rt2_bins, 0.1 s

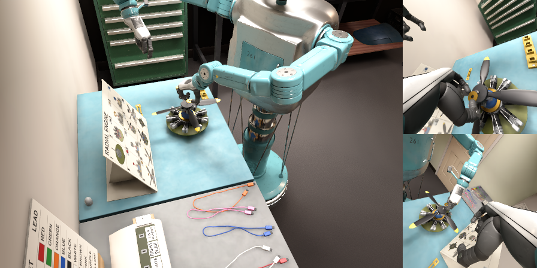R 457 -321 323, 0 0 -100, 26 97 -1, 39, tips 15 10 115, 15 84 116, 6 43 74. L 403 -138 150, 0 0 -100, -25 97 0, 10, tips 17 -29 107, 18 -63 108, 6 -44 68. Base. Camera 1072 552 962, -51 -47 -72, -69 72 2

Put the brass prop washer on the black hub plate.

0 128 128 128 128 128 128 154 128 128 128 128 128 128 128 128 128 127 124 126 128 128 128 239 128 128 128 128 128 128 128 128 128 128 128 128
